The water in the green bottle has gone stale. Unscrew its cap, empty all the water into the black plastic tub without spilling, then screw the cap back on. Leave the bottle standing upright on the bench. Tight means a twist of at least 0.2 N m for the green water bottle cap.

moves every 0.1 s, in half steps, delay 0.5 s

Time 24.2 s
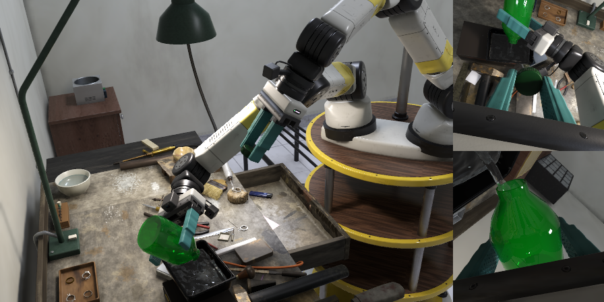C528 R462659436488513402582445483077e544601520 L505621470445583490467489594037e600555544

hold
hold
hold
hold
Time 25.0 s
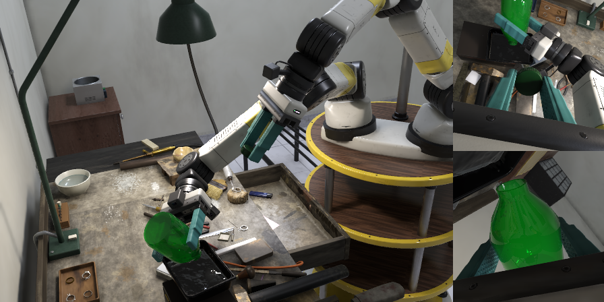C528 R464658436488512401587453484077e545602519 L505621470445583490467489594037e600555544

R495500507498502476500
R489502510499504458500
R488504512499504441500
R491504518498506434500e469492523
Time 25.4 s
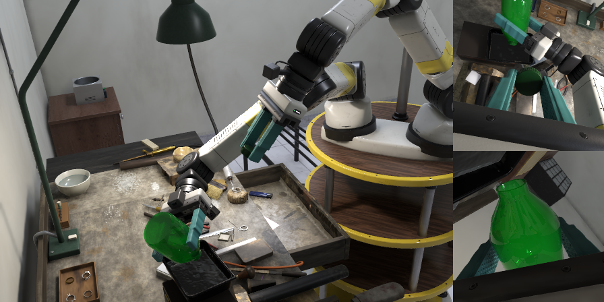C528 R464658436488512401587453484077e545602519 L505621470445583490467489594037e600555544

R499504522497506430500e475488520
R512502524499506427500e479480522
R521500529501506429500e483474523
R533494531501506429500e494464523
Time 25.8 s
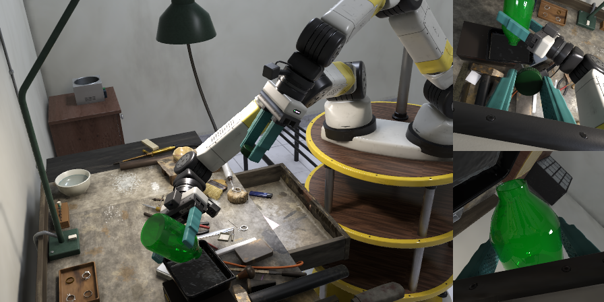C528 R462659438489514402573434482077e540599523 L505621470445583490467489594037e600555544

R543488532501506427500e498458525
R552482532503506427500e504452526
R560478533503506429500
R564472532504506433500
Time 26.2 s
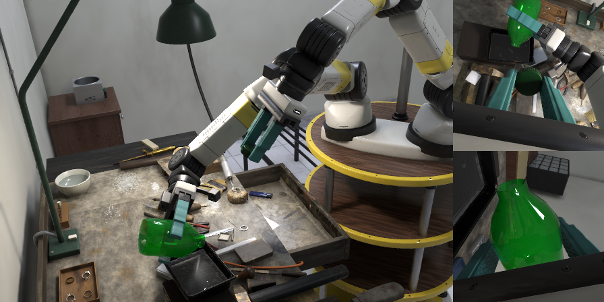C528 R462660442493518402528406480077e536594528 L505621470445583490467489594037e600555544

R564468530504506435500
R561464529506506436500
R557464527505506443500 L502500500
R544472521503504457500e513470518 L496508501
